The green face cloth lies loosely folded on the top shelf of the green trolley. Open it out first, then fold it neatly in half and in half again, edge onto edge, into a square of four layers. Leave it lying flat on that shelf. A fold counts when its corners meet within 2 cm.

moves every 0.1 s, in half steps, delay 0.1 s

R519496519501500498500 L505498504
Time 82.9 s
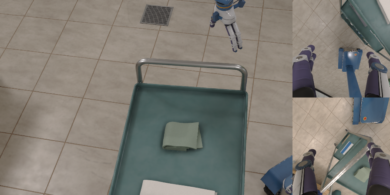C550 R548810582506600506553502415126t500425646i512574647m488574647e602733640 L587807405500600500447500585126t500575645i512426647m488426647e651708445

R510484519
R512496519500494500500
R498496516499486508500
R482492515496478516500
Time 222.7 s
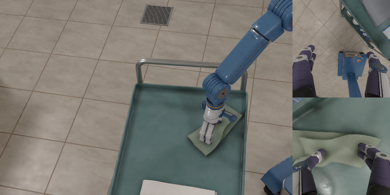C550 R533856510499600499447498415084t500449645i512550647m488551646e595750547 L586857405500600500447500585126t500575645i512426647m488426647e651760445

Rt500492500i500507499m500506500
hold
Rt500495499m500502500
R503496503t500505500i500498501m500497501
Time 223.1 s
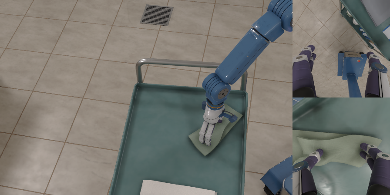C550 R533856510499600499447498415095t500444646i512555646m488556646e595750547 L586857405500600500447500585126t500575645i512426647m488426647e651760445

R503492503t500513500i500491501m500491501
R503484503t500518500i500486501m500486501
R504476501t500517499i500487500m500487500
R502468501t500510499m500491500
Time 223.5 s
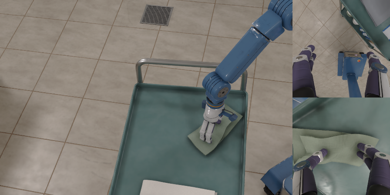C550 R533854510499600499447498415070t500459645i512546647m488546647e595749548 L586857405500600500447500585126t500575645i512426647m488426647e651760445

R504466501t500487501i500507500m500507500
R503476503t500484501
hold
hold
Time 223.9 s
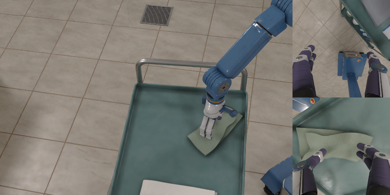C550 R533849510498600499447498415081t500451646i512549647m488549647e597747549 L586857405500600500447500585126t500575645i512426647m488426647e651760445

hold
hold
hold
R505498504500508500500t500495500i500505500m500504500
R504498506500514500500
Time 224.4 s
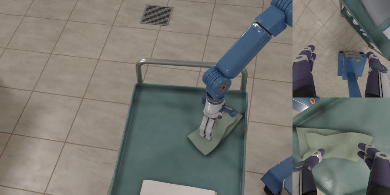C550 R533849510499600499447498415085t500448646i512550647m488551647e597747549 L586857405500600500447500585126t500575645i512426647m488426647e651760445

R505500508500520500500
R507500511500526500500
R506500513501532498500
R505498515501536498500
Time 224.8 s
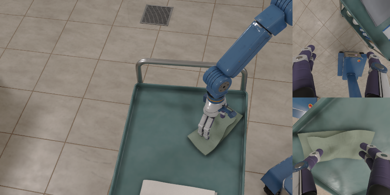C550 R533849511499600499433499426094t500444646i512555647m488554647e597746550 L586857405500600500447500585126t500575645i512426647m488426647e651760445

R505500515501536498500
R506500513501536498500
R507500511503530499500
R507498511502526501500
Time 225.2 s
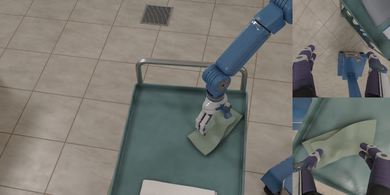C550 R534850514501600500416500446094t500444646i512555647m488554647e596746551 L586857405500600500447500585126t500575645i512426647m488426647e651760445

R505498508500520500500
R504500508500514500500
R502512505501508498500
R503522503501502496500
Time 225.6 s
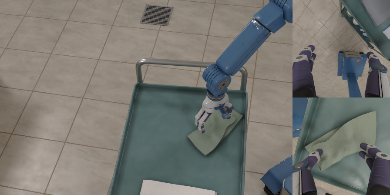C550 R534850515501600501409501458094t500444646i512555647m488554647e596746552 L586857405500600500447500585126t500575645i512426647m488426647e651760445

R503524503
R503520503
R504514501
R504510501500500500500t500498500i500502500m500503500
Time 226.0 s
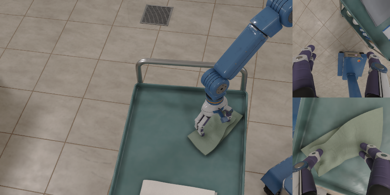C550 R534855515503600501409503458094t500444646i512555647m488554647e594749551 L586857405500600500447500585126t500575645i512426647m488426647e651760445

R501506503i500503500
R497504501t500496500i500505500m500505500
R496502499t500496499i500506499m500505499
R498502499t500494499i500508499m500507499
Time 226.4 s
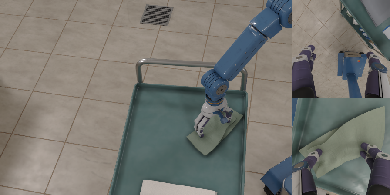C550 R534856515502600501409502458100t500441646i512558647m488558647e593750550 L586857405500600500447500585126t500575645i512426647m488426647e651760445

R497502501t500495499i500507499m500506499
R497502501t500494500i500507500m500507500
R497502501t500494500i500507500m500506500
R498500499t500494500i500507500m500506500
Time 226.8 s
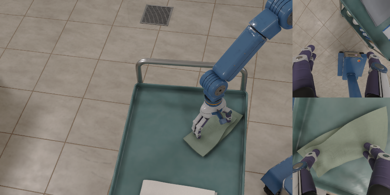C550 R533856514502600501409502458114t500434645i512565646m488566646e593750550 L586857405500600500447500585126t500575645i512426647m488426647e651760445

R498500499t500495499i500506499
R498502499t500495499i500506499m500504500
R497502501t500499500m500500501
R497500501500500500500t500498501i500505500m500501501
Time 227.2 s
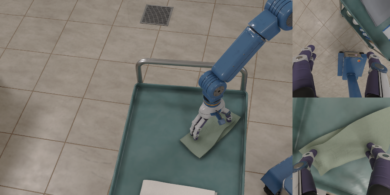C550 R532856514502600501409502458126t500428644i512572646m488572646e593751550 L586857405500600500447500585126t500575645i512426647m488426647e651760445

R497500501t500500501
R498500499
R500496500i500501500m500498500
R501490503
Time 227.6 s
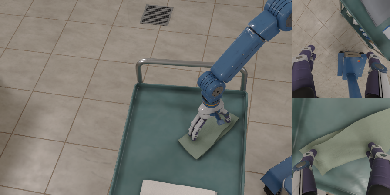C550 R531856513502600501409502458126t500428645i512575646m488574646e592752549 L586857405500600500447500585126t500575645i512426647m488426647e651760445

R501480503i500499500m500498500
R503470503
R506464502i500497500
R506466502
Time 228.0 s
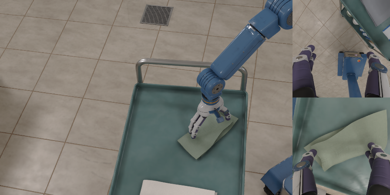C550 R531852513502600501409502458126t500428645i512574646m488571647e593750550 L586857405500600500447500585126t500575645i512426647m488426647e651760445

R503478503
hold
R501498503
hold
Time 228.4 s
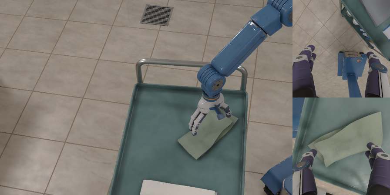C550 R531848513502600501409502458126t500428645i512572646m488571647e594748551 L586857405500600500447500585126t500575645i512426647m488426647e651760445

Rt500506500i500493500m500494500
R509498505499498502500t500512500i500487500m500488500
R512498509499494502500t500511500i500488500m500488500
R514498509499492502500t500509500i500488500m500489500
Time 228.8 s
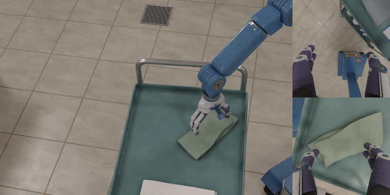C550 R531848514502600501410502457109t500436646i512562647m488562647e595748551 L586857405500600500447500585126t500575645i512426647m488426647e651760445

R514498509499492502500t500506500i500488500m500489500
R512498509499494502500t500505500i500488500m500488500
R512498509499494502500t500505500i500488500m500488500
R512498509499492502500t500507500i500489500m500488500
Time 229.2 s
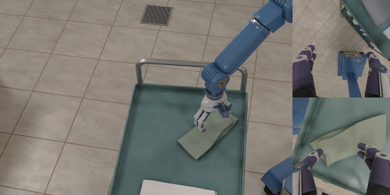C550 R533848515501600500412501452087t500444646i512548647m488548647e596746552 L586857405500600500447500585126t500575645i512426647m488426647e651760445

R513500511499492502500t500508500i500495500m500495500
R513500511499494502500t500509500i500496500m500495500
R512498509499494502500t500509500
R512498509499492502500t500499500m500498500
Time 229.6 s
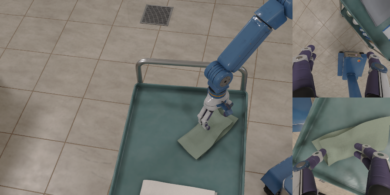C550 R535849517499600500415499447069t500454646i512540647m488540647e597744554 L586857405500600500447500585126t500575645i512426647m488426647e651760445

R514498509499492502500t500506499i500492499m500492499
R514498509499492502500t500504500i500499500m500499500
R512498509499494502500
R512500509497494501500t500502500
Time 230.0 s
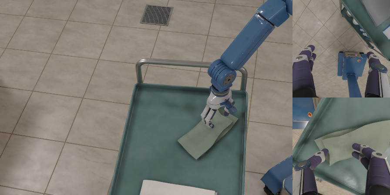C550 R537849518498600499419498442060t500459646i512536646m488536646e599742555 L586857405500600500447500585126t500575645i512426647m488426647e651760445

R512500509497492501500
R513498511499492502500
R511496510499492502500
R514498509499494502500
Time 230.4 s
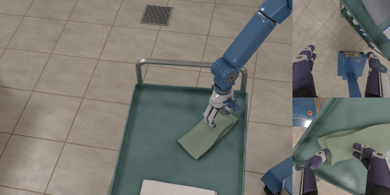C550 R539849519497600497422496438060t500461645i512538647m488538647e600740557 L586857405500600500447500585126t500575645i512426647m488426647e651760445

R514500509499494502500
R512500509499492502500
R512498509499492502500
R512498509499494502500
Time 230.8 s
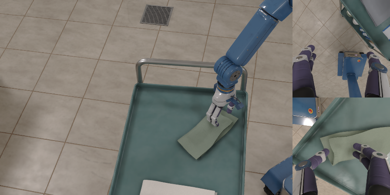C550 R542849521496600497426495433060t500461645i512538647m488538647e601739559 L586857405500600500447500585126t500575645i512426647m488426647e651760445

R512500509499494502500
R508512507497496503500
R504522506496498505500
R502526505497500503500
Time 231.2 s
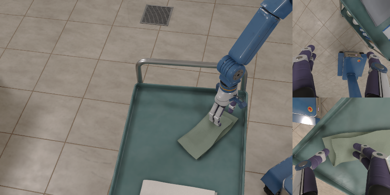C550 R543851522494600495428492431060t500461645i512538647m488538647e602738560 L586857405500600500447500585126t500575645i512426647m488426647e651760445

R503522503
R503518503499500502500
R503514503t500501500i500499500m500499500
R503506503499500502500t500505500i500496500m500496500
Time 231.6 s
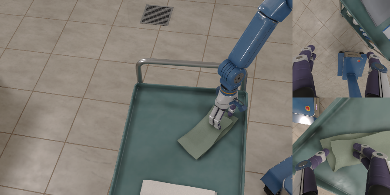C550 R543856522493600494429490431060t500461645i512538647m488538647e600739560 L586857405500600500447500585126t500575645i512426647m488426647e651760445

R504500506497500501500t500504500m500497500
R506502506t500508499i500494499m500494499
R506502506499500502500t500516497i500488498m500487498
R504500506499502504500t500523494i500482496m500482496
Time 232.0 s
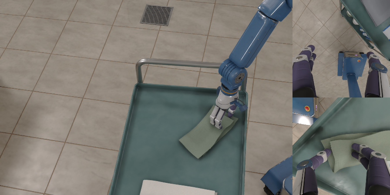C550 R544856522492599493429489431049t500467645i512533646m488533646e599739560 L586857405500600500447500585126t500575645i512426647m488426647e651760445

R504500506i500484497m500484497
R505498508497500501500t500509499i500490499
R505498508t500501501m500496500
R506498506499500502500t500496503i500502502m500502502
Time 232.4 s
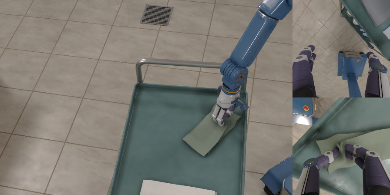C550 R544857523491599491429487431013t500486641i512517644m488516643e600739562 L586857405500600500447500585126t500575645i512426647m488426647e651760445

R506498506499500502500t500491503i500506502m500507502
R506498506499500502500t500488504i500509503m500510503
R505498508499500502500t500490503i500509502
R504498506499500502500t500492502i500508501
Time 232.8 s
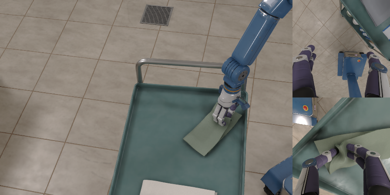C550 R545856524490599490429486431027t500478644i512522646m488523646e600738563 L586857405500600500447500585126t500575645i512426647m488426647e651760445

Rt500493502i500506501
Rt500493501
Rt500493501i500500501
R502502505i500498500
hold
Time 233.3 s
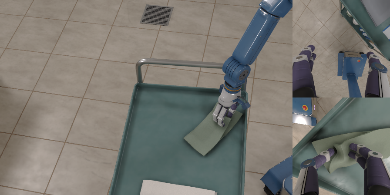C550 R545856524489599490429485431037t500473645i512528647m488526647e600738563 L586857405500600500447500585126t500575645i512426647m488426647e651760445

hold
hold
R499502502503500497500t500493502i500502500m500503500
R498502499506500494500t500490501i500505499m500506500
R497502497t500489501
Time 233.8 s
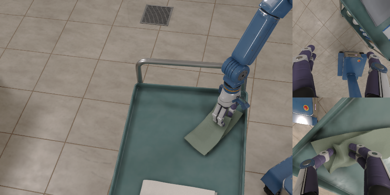C550 R545856524491599492429488431040t500470646i512527647m488527647e600738563 L586857405500600500447500585126t500575645i512426647m488426647e651760445

R498502499t500489500i500505500m500506500
R500502500501502498500t500490500i500504500m500506500
R498502499t500489500i500506500m500508500
R497502497501500498500m500508500
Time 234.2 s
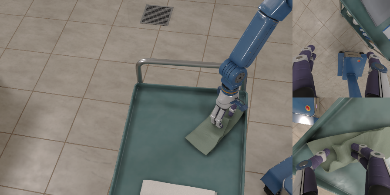C550 R544856523493600494428490431055t500461645i512533646m488533647e600739561 L586857405500600500447500585126t500575645i512426647m488426647e651760445

R498502499m500507500
Rt500496500
Rt500503500i500496500m500497500
R503504503497500503500t500513499i500490499m500489499
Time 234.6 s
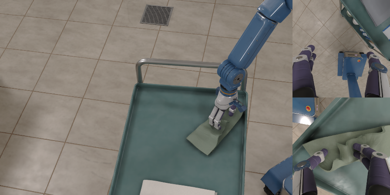C550 R543856522494600494428491431064t500457645i512537646m488539647e599740560 L586857405500600500447500585126t500575645i512426647m488426647e651760445

R503506503495500507500t500521496i500484497m500483497
R503504503495500507500t500520496i500485497m500484497
R501504503t500511499i500490499m500490499
Rt500503501
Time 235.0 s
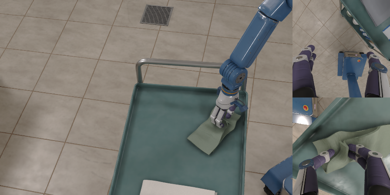C550 R543857522491599492429487431028t500477642i512522644m488522644e599739561 L586857405500600500447500585126t500575645i512426647m488426647e651760445

Ri500498501m500498501
Rt500498502
Ri500499501m500499501
Rt500497502m500500501
R501502503i500500501
R497502503500496500500
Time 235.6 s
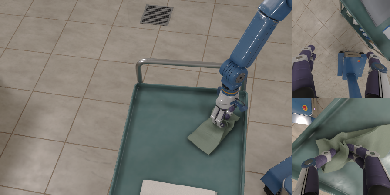C550 R543857522490599491429487431025t500478644i512520646m488520646e599739561 L586857405500600500447500585126t500575645i512426647m488426647e651760445

R490504503500492500500
R484504503500488500500
R480504503500486500500t500498501
R478504503500484500500
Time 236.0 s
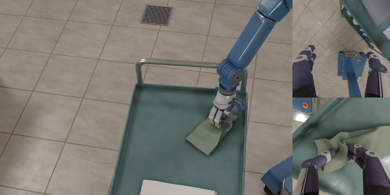C550 R541857522491599491434487426026t500477644i512520646m488520646e598740561 L586857405500600500447500585126t500575645i512426647m488426647e651760445

R476504502500484500500t500498501
R473504503500482500500
R473504503500482500500
R473504503499482502500
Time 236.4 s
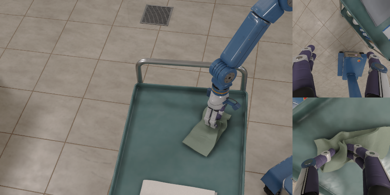C550 R535857522493599490443488419027t500476645i512520646m488520646e595743562 L586857405500600500447500585126t500575645i512426647m488426647e651760445

R476504502499482502500
R478504503500484500500
R478504503500484500500
R482504502499486502500
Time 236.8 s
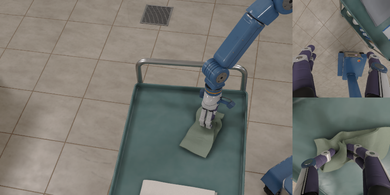C550 R530856521494599489454487412027t500476645i512520646m488520646e592746562 L586857405500600500447500585126t500575645i512426647m488426647e651760445

R487502502499490502500
R492498504
R497494503500498500500
R501486503
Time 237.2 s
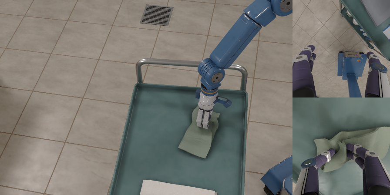C550 R527856521494599488459487410028t500475645i512520646m488520646e591748562 L586857405500600500447500585126t500575645i512426647m488426647e651760445

R503478503t500499500
R503472503t500495500i500505501m500505501
R503472503t500489500i500514501m500514501
R503478503t500485500i500519500m500519500
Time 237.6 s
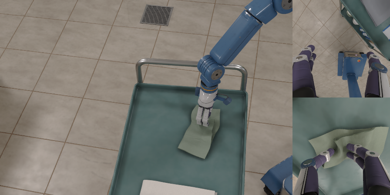C550 R527852521494599488460487409034t500472645i512522647m488523646e592746563 L586857405500600500447500585126t500575645i512426647m488426647e651760445

R503480503t500488500i500516500m500516500
R503482503
R503484503
R503486503
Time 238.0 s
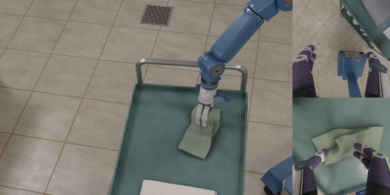C550 R527848521494599488460487409064t500459645i512540647m488540647e593744564 L586857405500600500447500585126t500575645i512426647m488426647e651760445

R503488503
R502490505
R502492505
hold
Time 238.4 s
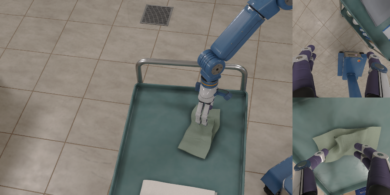C550 R527846521494599488460487409065t500458645i512541647m488541647e594743564 L586857405500600500447500585126t500575645i512426647m488426647e651760445

hold
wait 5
R505502504502496501500t500512500i500488500m500488500
R508506503502490501500
R510508502503488499500t500511500i500489500m500489500
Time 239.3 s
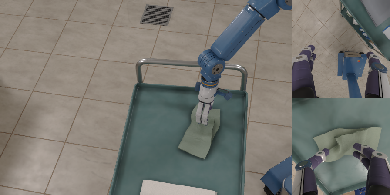C550 R527846521495599489462488408054t500464646i512535647m488535647e594743564 L586857405500600500447500585126t500575645i512426647m488426647e651760445

R510506502503488499500t500504499i500497499m500497499
R510506502503488499500t500503500i500497500m500497500
R512508502504488499500t500503499i500497499m500497499
R512508502504488501500t500499500i500499500m500501500
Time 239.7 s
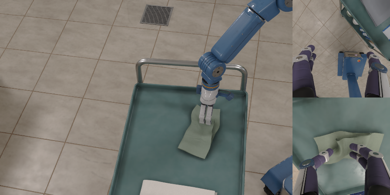C550 R529848521497599490471490405040t500471645i512528647m488528646e594744563 L586857405500600500447500585126t500575645i512426647m488426647e651760445

R510506502502488501500t500503500i500497500m500498500
R508506501503488499500t500500501i500500501m500500501
R508508501503490499500t500499500m500501500
R506512502t500503499i500497499m500497499
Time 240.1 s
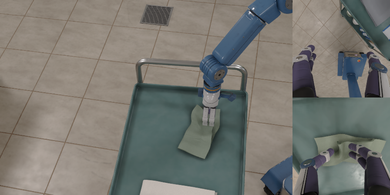C550 R531850521498600492480492402037t500473645i512527647m488527647e594745561 L586857405500600500447500585126t500575645i512426647m488426647e651760445

R503518503t500503500i500496499m500496500
R502520505497500501500t500502500i500497499m500498500
R503518503t500503501i500496501m500497501
R503512503497500501500t500500501i500500501m500500501
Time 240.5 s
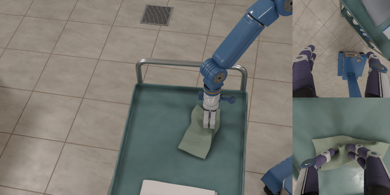C550 R531855521498600492481491402032t500475645i512523646m488525646e593746560 L586857405500600500447500585126t500575645i512426647m488426647e651760445

R503506503497500501500t500504499i500498499m500497499
Rt500502500i500498500m500497500
Rt500503499i500497499m500497499
Rt500503500i500496500m500496500
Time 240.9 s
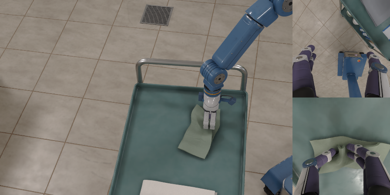C550 R531856521497599490481490402027t500478645i512521646m488522646e592747561 L586857405500600500447500585126t500575645i512426647m488426647e651760445

Rt500504500i500496500m500495500
Ri500496500
Rt500504500i500496500m500495500
Rt500504500i500496500m500495500
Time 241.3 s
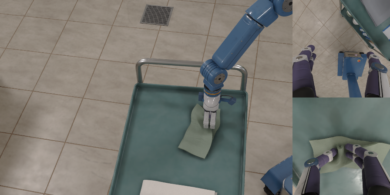C550 R531856521497599490481490402019t500482645i512517646m488518647e592747561 L586857405500600500447500585126t500575645i512426647m488426647e651760445

Rt500504500i500496500m500495500
Rt500504500i500496500m500495500
Rt500504500i500496500m500495500
Rt500504500i500496500m500495500
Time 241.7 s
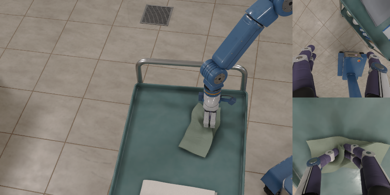C550 R531856521497599490481490402010t500486645i512513646m488513647e592747561 L586857405500600500447500585126t500575645i512426647m488426647e651760445

Rt500505500i500496500m500494499
Rt500505500i500495500m500494499
Rt500506499i500495500m500494499
Rt500502499i500494499m500493499
Ri500493499m500497499
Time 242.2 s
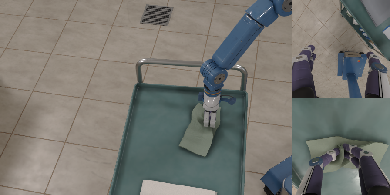C550 R531856521497599490481490402005t500488647i512510648m488511648e592747561 L586857405500600500447500585126t500575645i512426647m488426647e651760445

Ri500493499
Ri500493499
Ri500495499m500497499
Rt500507497i500495497m500494498
Rt500511496i500493496m500492497
Rt500513495i500492496m500490496
Rt500512495
